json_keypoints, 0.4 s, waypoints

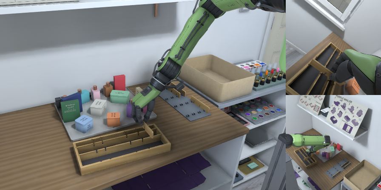R 282 -436 100, 3 -2 -100, 99 11 3, 0, tips 14 40 125, 21 55 126, 4 55 127, -10 40 66. Base. Camera 605 319 662, -34 -81 -48, -93 38 2
{"arm": {"points": [278.7, -433.6, 220.1, 271.9, -437.3, 99.9, 292.1, -435.1, 100.4], "thumb": [14.4, 39.9, 124.8], "index": [21.0, 55.3, 126.1], "middle": [3.6, 55.1, 126.6], "ring": [-10.4, 40.1, 66.0]}, "base": [0.0, 0.0, 0.000]}

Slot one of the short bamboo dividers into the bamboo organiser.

{"arm": {"points": [287.0, -426.0, 224.2, 281.8, -429.3, 103.9, 302.4, -428.4, 104.8], "thumb": [14.1, 46.1, 122.8], "index": [21.1, 51.5, 125.6], "middle": [3.9, 53.1, 125.2], "ring": [-10.1, 40.1, 65.3]}, "base": [0.3, 0.0, -0.001]}
